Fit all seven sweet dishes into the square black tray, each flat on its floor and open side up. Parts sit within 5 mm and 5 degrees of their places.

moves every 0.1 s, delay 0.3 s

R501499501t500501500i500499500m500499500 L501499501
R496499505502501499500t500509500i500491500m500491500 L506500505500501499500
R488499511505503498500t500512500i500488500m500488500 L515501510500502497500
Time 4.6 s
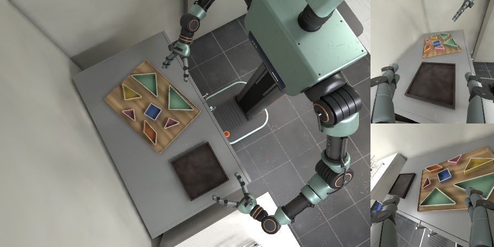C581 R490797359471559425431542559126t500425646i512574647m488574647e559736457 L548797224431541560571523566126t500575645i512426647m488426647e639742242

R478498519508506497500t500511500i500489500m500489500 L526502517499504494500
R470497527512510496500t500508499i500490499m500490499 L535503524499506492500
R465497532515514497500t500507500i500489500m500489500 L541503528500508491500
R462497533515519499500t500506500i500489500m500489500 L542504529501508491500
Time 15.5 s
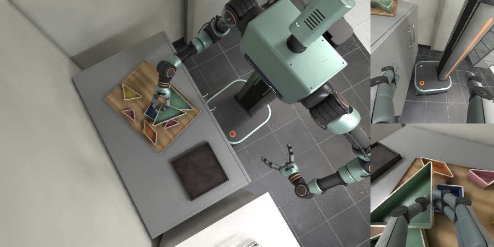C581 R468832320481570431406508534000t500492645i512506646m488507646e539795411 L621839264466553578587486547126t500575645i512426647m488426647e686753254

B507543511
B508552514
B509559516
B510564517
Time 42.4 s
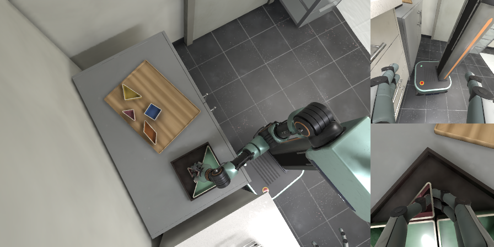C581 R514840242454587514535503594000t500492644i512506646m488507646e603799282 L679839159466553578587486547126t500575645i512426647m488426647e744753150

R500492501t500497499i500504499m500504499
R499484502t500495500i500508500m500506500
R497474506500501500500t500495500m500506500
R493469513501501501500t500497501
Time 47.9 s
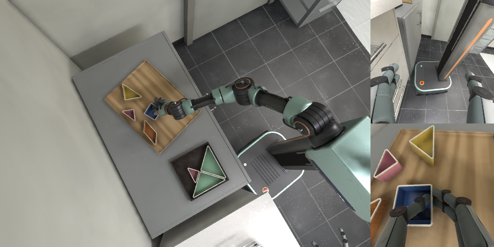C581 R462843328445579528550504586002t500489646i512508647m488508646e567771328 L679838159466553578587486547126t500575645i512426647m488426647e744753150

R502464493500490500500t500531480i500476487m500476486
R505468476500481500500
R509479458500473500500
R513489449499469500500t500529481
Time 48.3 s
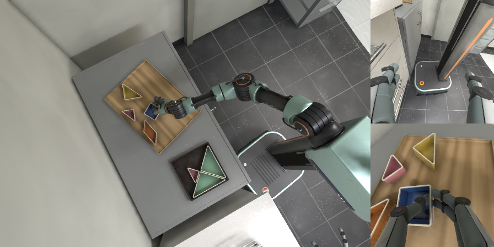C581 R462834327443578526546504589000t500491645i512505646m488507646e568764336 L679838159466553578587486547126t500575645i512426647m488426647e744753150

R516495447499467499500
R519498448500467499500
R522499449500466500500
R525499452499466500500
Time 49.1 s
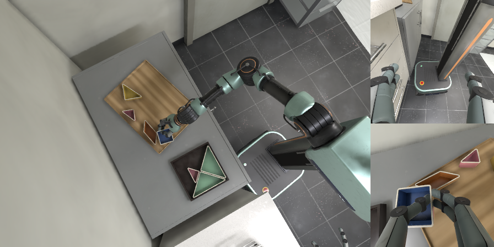C581 R476827285446579470456504590000t500492645i512505646m488507646e571756344 L679838160466553578587486547126t500575645i512426647m488426647e744753150

R537499461499467500500
R538502465500469500500
R537504468500471499500
R530505476499477499500
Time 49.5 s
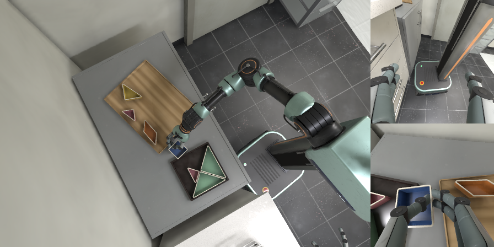C581 R489827268463578450423503563000t500492645i512505646m488507646e572760343 L679838159466553578587486547126t500575645i512426647m488426647e744753150

R522505484499484500500
R513503493500491500500
R505500498
hold
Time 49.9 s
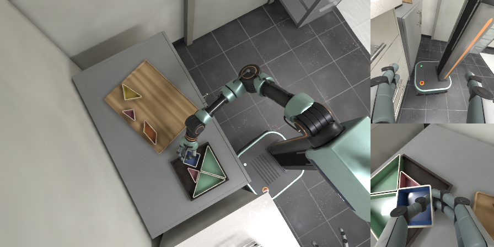C581 R504829256484578440405504530000t500492645i512505646m488507646e575767338 L679838159466553578587486547126t500575645i512426647m488426647e744753150

hold
R500501500499502497500
R500502500499504495500
R500503500499504494500
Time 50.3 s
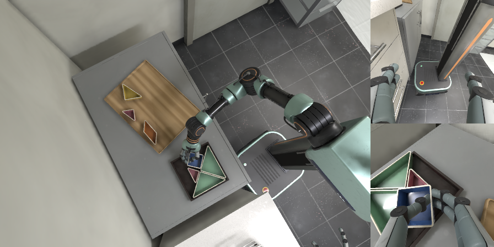C581 R506830255487579439403504525000t500492645i512505646m488507646e575768338 L679838159466553578587486547126t500575645i512426647m488426647e744753150

R500503500500504494500
R500502500
R500503500500501499500
R501505500
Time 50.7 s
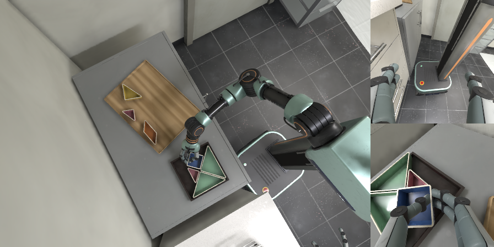C581 R506831254490578439405511530000t500492645i512505646m488507646e575770335 L679838159466553578587486547126t500575645i512426647m488426647e744753150

R501508500
R501510499
R502510498
R502510499
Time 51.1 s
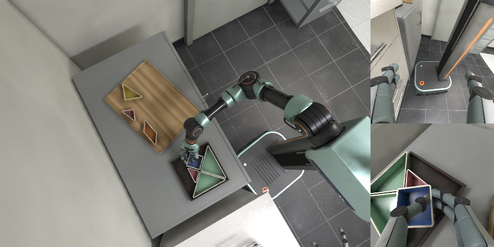C581 R505834254491579439406513531000t500492644i512505646m488507646e575772334 L679838159466553578587486547126t500575645i512426647m488426647e744753150

R501510500
R501509501
R501506500
R501503500
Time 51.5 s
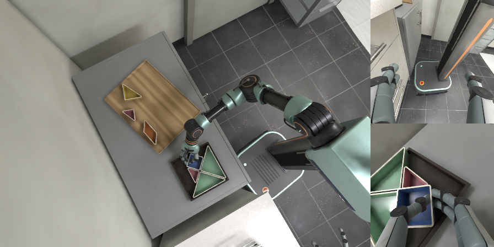C581 R506838253491579439406513531000t500492644i512505646m488507646e577776331 L679838159466553578587486547126t500575645i512426647m488426647e744753150

hold
hold
Rt500515492i500488494m500487494
R500499501t500499500i500499500m500499500
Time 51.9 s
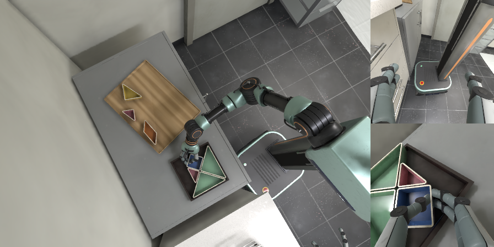C581 R506841253490579439406513531000t500492644i512505646m488507646e577777329 L679838159466553578587486547126t500575645i512426647m488426647e744753150

R500498501t500499500i500501500m500501500
R501497501t500498500i500503500m500503500
R501492500t500498500i500504500m500504500
R500486501t500495500i500508500m500506500
R500477502501500500500t500494500
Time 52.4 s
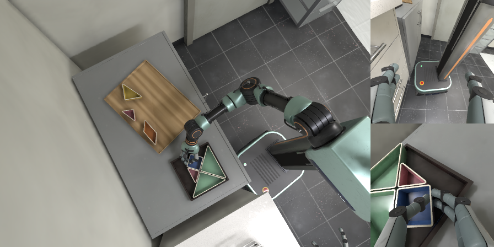C581 R506840253491579439406513531002t500489645i512507646m488509646e577777330 L679838159466553578587486547126t500575645i512426647m488426647e744753150

R497472504503501499500t500496500m500504500
R488475512508503498500i500503500
R479483522513504497500
R474492527516504496500
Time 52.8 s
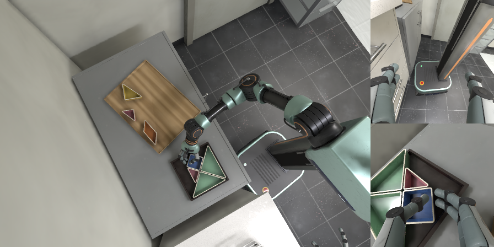C581 R505832254491580441406513532013t500484645i512514646m488514646e575772334 L679838159466553578587486547126t500575645i512426647m488426647e744753150

R472497528516504495500
R473501527515504495500
R474503526515504496500
R480506521513504497500
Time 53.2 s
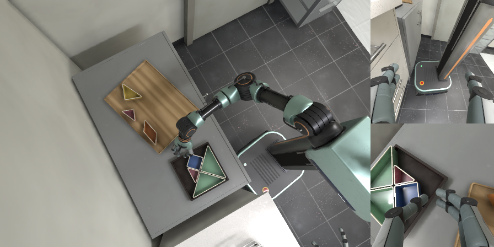C581 R495828264493591459409510540015t500483645i512515646m488515646e567769330 L679838159466553578587486547126t500575645i512426647m488426647e744753150

R488507514509503497500
R494505507505501498500
hold
hold
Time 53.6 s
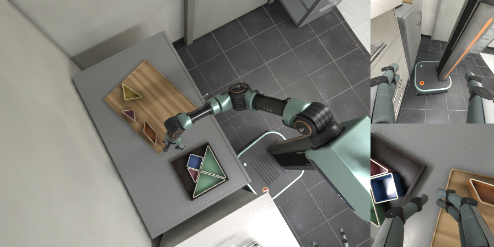C581 R486830274496597476412508546015t500483645i512515646m488515646e561772320 L679839159466553578587486547126t500575645i512426647m488426647e744752150

hold
hold
R501499501
B498496503
B494489507
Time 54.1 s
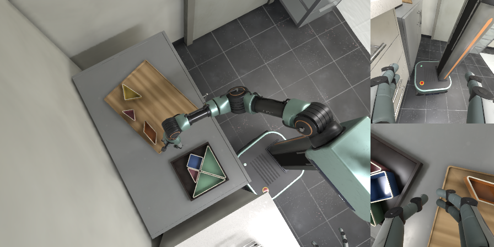C581 R486831274497598478412508546015t500483645i512515646m488515646e561772318 L679838159466553578587486547126t500575645i512426647m488426647e744752150

B490480512
B486471517
B483464521
B480457526
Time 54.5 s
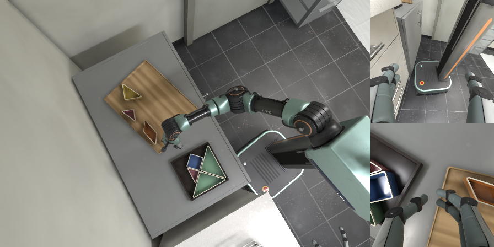C581 R484831275497598478411507544015t500483645i512515646m488515646e559772321 L681839165464553577586486549126t500575645i512426647m488426647e745752156

B478452529
B475446532
B473442535
B472438538
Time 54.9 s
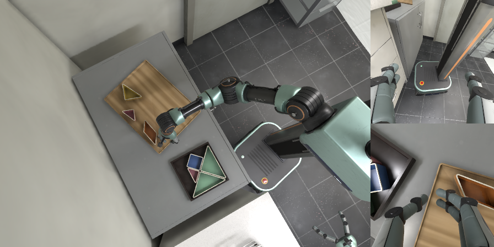C581 R479831281499598478408508538015t500483645i512515646m488515646e549772332 L682839185459553575582486555126t500575645i512426647m488426647e747752181

B471435539
B470434540
B470434540
B471437538
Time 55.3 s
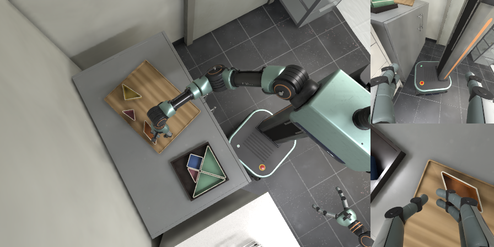C581 R469831289501598478404508528015t500483645i512515646m488515646e534772347 L682839215452553570576486563126t500575645i512426647m488426647e747752218

B472439537
B473441536
R501499500 B476446532
B478452529
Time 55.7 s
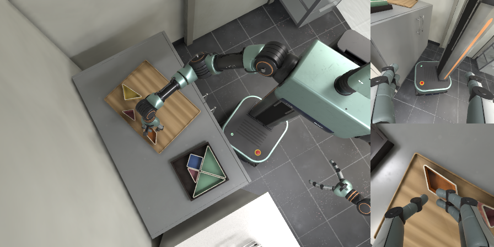C581 R459831296504597478402508517015t500483645i512515646m488515646e516772360 L678838246444553564568486572126t500575645i512426647m488426647e743753257

B481459525
B483465522
B487473516
B491482511
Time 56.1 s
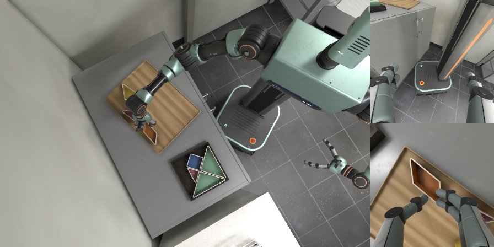C581 R450831300506597478401508508015t500483645i512515646m488515646e502772369 L673838270439553558562486578126t500575645i512426647m488426647e736753286

B495490506
hold
hold
hold
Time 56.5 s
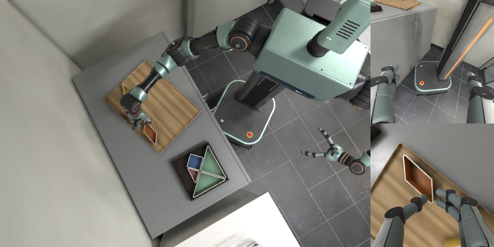C581 R446831302507597479400508504015t500483645i512515646m488515646e495772373 L670838280437553556559486580126t500575645i512426647m488426647e733753298

hold
hold
R500504498
R501510493
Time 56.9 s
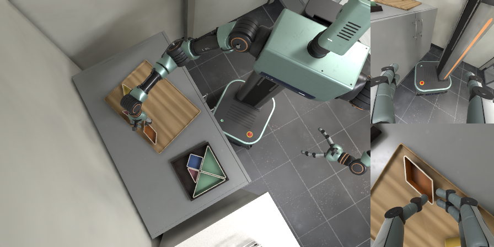C581 R446831301507598479400508504015t500483645i512515646m488515646e496772373 L670839279436553556559486580126t500575645i512426647m488426647e733753298

R502517494500499501500
R501521498
R500518501
R500512501
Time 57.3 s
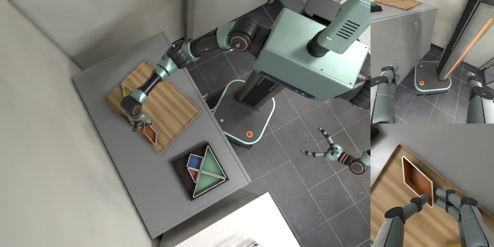C581 R447835299507597479400508504015t500483645i512515646m488515646e497774369 L670838280437553556559486580126t500575645i512426647m488426647e733753298

R500506501
hold
hold
hold
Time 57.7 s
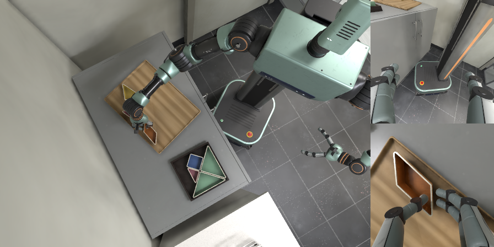C581 R446841299506598479400507503015t500483645i512515646m488515646e499776367 L670838280437553556559486580126t500575645i512426647m488426647e733752298

Rt500504500i500496500m500496500
R501500501
R500501501t500504500i500495500m500496500
Rt500504500i500495500m500496500
R500500501t500504500i500495500m500496500
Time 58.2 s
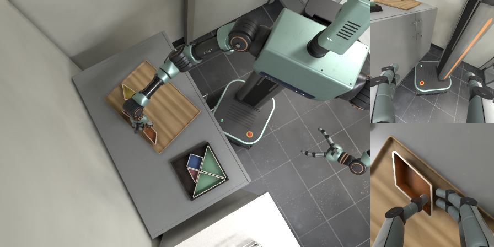C581 R446841299506598479400507504010t500486645i512513646m488513646e499776367 L670838280436553556559486580126t500575645i512426647m488426647e733752298

R501500501t500504500i500495500m500496500
Rt500499500i500495500m500495500
R500497501i500499500m500495500
R500490501t500512495i500491496m500492497
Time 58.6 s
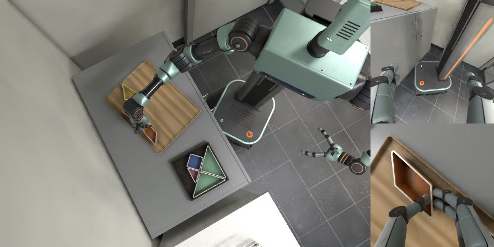C581 R446842299506598479400507504001t500490645i512508647m488508647e499776367 L670839280436553556559486580126t500575645i512426647m488426647e733752298

R501481500t500525487i500483491m500485492
R502471499500501500500t500533479i500477486m500479487
R506464494
R516469482500502499500t500530480i500476486m500477487
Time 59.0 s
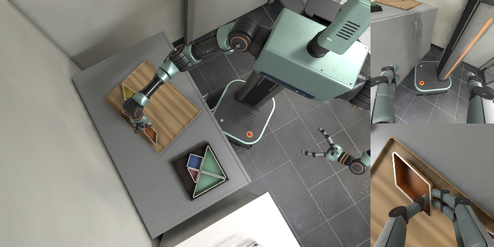C581 R447838299506598479400507504000t500491645i512506646m488506646e498775369 L670838280436553556559486580126t500575645i512426647m488426647e733753298

R526478470500504499500
R532489463500504500500
R534494459499504500500
R535497459499504500500
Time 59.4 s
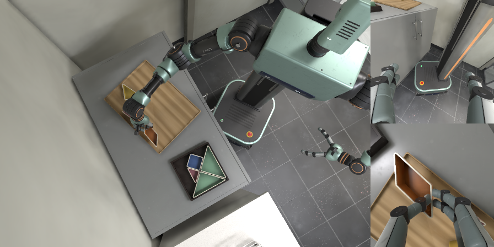C581 R452827292506598479401507507000t500492644i512506646m488506646e498775367 L670838280437553556559486580126t500575645i512426647m488426647e733752298

R534498461500504500500
R533499462500504500500
R534499460500504499500
R534499460499504499500
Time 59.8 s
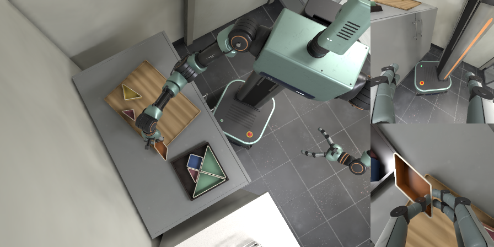C581 R467825275504598478401507513000t500492644i512506646m488506646e507782353 L670839280437553556559486580126t500575645i512426647m488426647e733752298

R534499460499504500500
R534499461500504500500
R533499462500504500500
R533500462499504500500
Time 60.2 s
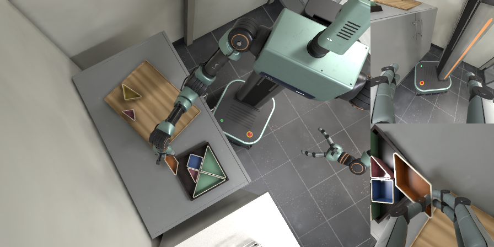C581 R481825257503597478402508519000t500492644i512506646m488506646e519785337 L670839280437553556559486580126t500575645i512426647m488426647e733752298

R531503464499504500500
R525505471500504500500
R518505479
R510503490499501500500
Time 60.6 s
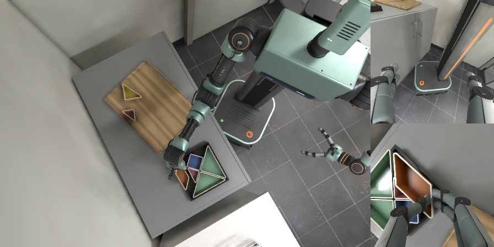C581 R495826240502597478403508525000t500492644i512506646m488506646e530782323 L670839279436553556559486580126t500575645i512426647m488426647e733752298

hold
hold
R499499501
hold
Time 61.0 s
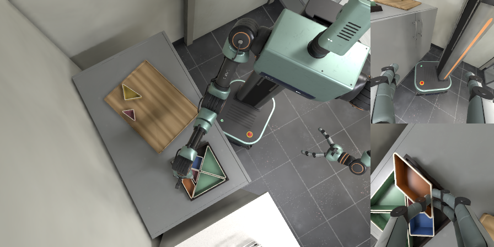C581 R500828234501597478404507527000t500492644i512506646m488506646e534781319 L670839279436553556559486580126t500575645i512426647m488426647e733752298

hold
R500503502497501500500
R500507503494502500500
R500511504495502500500
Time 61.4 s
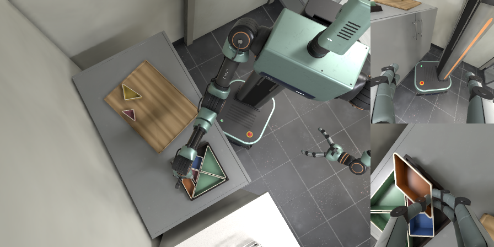C581 R500828234501597478404508527000t500492644i512506646m488506646e534780318 L670839279436553556559486580126t500575645i512426647m488426647e733752298

R500511503
R501512502
R502512501
R502511502
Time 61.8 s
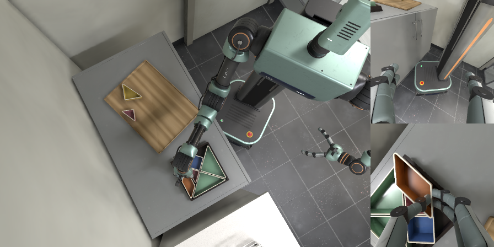C581 R500833235501596472405509529000t500492644i512506646m488506646e535783322 L670839280436553556559486580126t500575645i512426647m488426647e733752298

R501510502
R500508502
R499506501
hold
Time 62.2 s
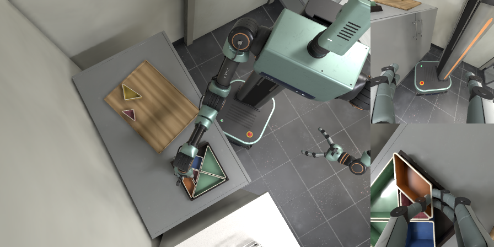C581 R501838235501596472405509529000t500492644i512506646m488506646e536784323 L670839279436553556559486580126t500575645i512426647m488426647e733752298

hold
hold
hold
Rt500523487i500482491m500482490
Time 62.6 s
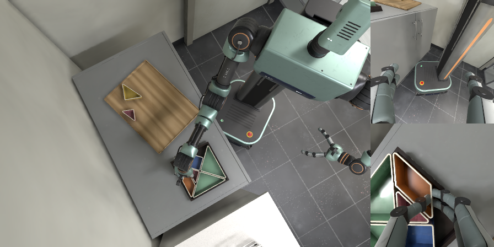C581 R500840235501596472405509529000t500492645i512506646m488506646e536784323 L670839280436553556559486580126t500575645i512426647m488426647e733752298

R500499501t500508496i500493497m500493497
R500498501t500499500i500501500m500501500
R500497501t500498500i500502500m500502500
R500492501t500497500i500503500m500503500
R499486502500499500500t500497500i500504500m500504500
R495477507501495500500t500494500i500507500m500507500
R489473515501490500500t500496500
R479479528502483500500
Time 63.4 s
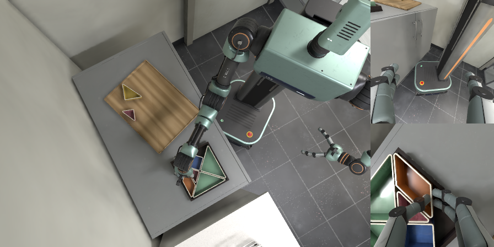C581 R500837235501596472404509528004t500488645i512509646m488510646e536784323 L670839279436553556559486580126t500575645i512426647m488426647e733752298

R471490540503477499500
R467496546504474499500
R467498546504474500500
R467499545503474501500
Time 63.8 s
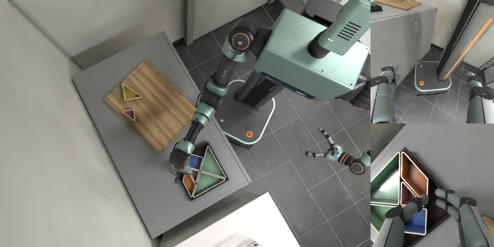C581 R495829243505597475401508510014t500484645i512515646m488515646e527784328 L671839279436553556559486580126t500575645i512426647m488426647e733752298

R466499546503474501500
R467499546503474501500
R468499546503474501500
R468500545503474502500
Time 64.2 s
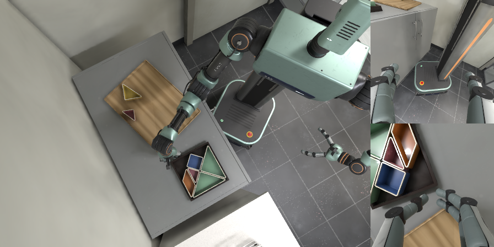C581 R479828265513598485405508468014t500484645i512515647m488516646e514783340 L670839280436553556559486580126t500575645i512426647m488426647e733752298

R468499545503474502500
R468499545503474502500
R468499546503474503500
R469499545502474503500
